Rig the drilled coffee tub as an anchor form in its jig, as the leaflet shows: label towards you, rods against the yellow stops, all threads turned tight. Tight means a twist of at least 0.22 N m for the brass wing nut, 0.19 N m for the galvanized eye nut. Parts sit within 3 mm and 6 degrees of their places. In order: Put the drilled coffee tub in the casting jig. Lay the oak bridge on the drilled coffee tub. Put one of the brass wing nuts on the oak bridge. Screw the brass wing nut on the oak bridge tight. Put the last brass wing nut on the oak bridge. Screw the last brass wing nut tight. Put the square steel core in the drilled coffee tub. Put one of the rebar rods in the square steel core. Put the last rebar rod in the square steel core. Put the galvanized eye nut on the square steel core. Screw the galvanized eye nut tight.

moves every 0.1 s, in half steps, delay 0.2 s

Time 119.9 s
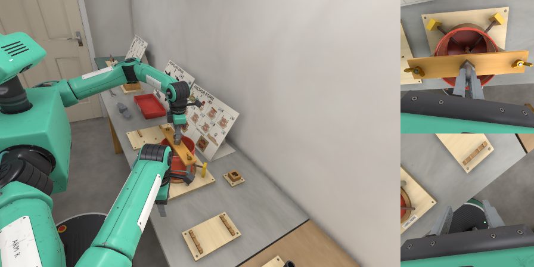C535 R485652356511599500497500400059e458603266 L489638435501600500515499401008e428591506

L496498500500554500500
L496498500500554500500
L496498500500556500500e502506498
L496498500500556502500
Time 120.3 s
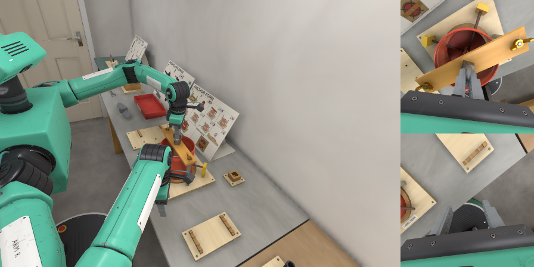C535 R485652356511599500497500400059e458603266 L489638435501600500476500403008e428593506

L496498500500554502500
L496498500498550500500
L496498500498532500500
L496498500500512500500
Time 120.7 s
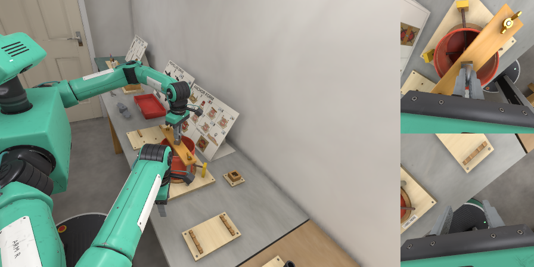C535 R485652356511599500497500400059e458603266 L489638435500600499440500420008e428594506

hold
hold
L496498500500500500540
L496498500500500500540
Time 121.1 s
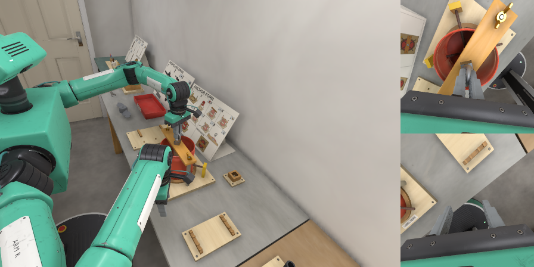C535 R485652356511599500497500400059e458603266 L489638435500600499436500423008e429595506

L498498500500500500532
hold
hold
L496498502500474500500
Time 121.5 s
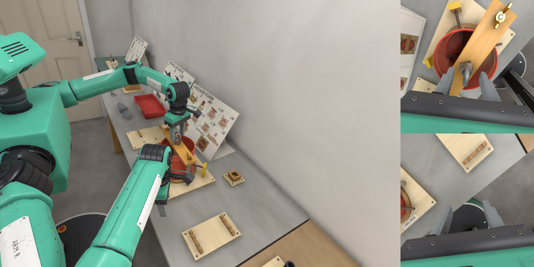C535 R485652356511599500497500400059e458603266 L489638435500600499436500423050e429595505

L496498502500434500500
L498498502500406500500e498486498
L498498502500398498500
L498498502500396498500
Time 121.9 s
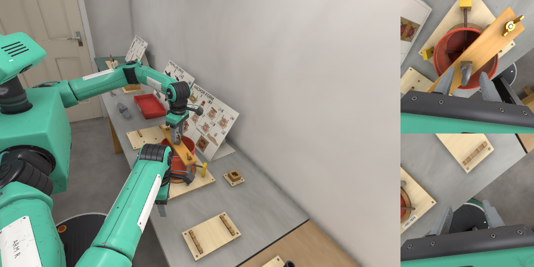C535 R485652356511599500497500400059e458603266 L488638435500600499462499408050e429594505

L496500502500398500500
L498498502498398500500
L498496500498398500500e496482496
L496496502500396500500
